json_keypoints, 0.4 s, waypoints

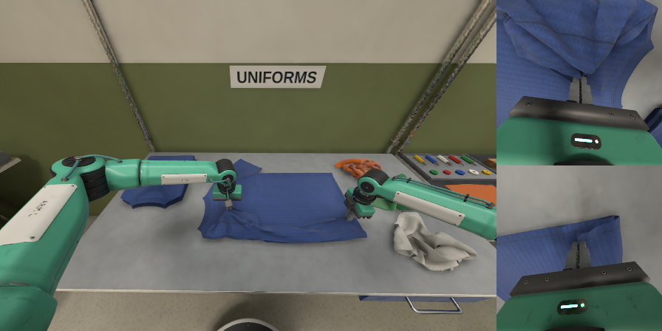R 530 -420 825, 0 0 -100, -100 0 0, 3. L 572 82 834, -1 1 -100, 0 100 1, 2. Base. Head 0 40. Camera 141 -2 1435, 76 0 -65, 0 -100 0
{"right": {"points": [530.4, -420.1, 945.5, 541.7, -420.3, 825.5, 518.6, -420.3, 825.5]}, "left": {"points": [573.1, 81.1, 954.1, 572.4, 92.8, 834.2, 572.4, 70.8, 834.0]}, "base": [0.0, 0.0, 0.000], "head": [0.001, 0.697]}

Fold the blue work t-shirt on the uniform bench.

{"right": {"points": [527.6, -426.0, 964.2, 538.3, -426.2, 844.2, 516.5, -426.2, 844.2]}, "left": {"points": [578.3, 76.6, 991.0, 577.7, 87.3, 871.0, 577.7, 67.3, 870.9]}, "base": [0.1, 0.0, 0.000]}
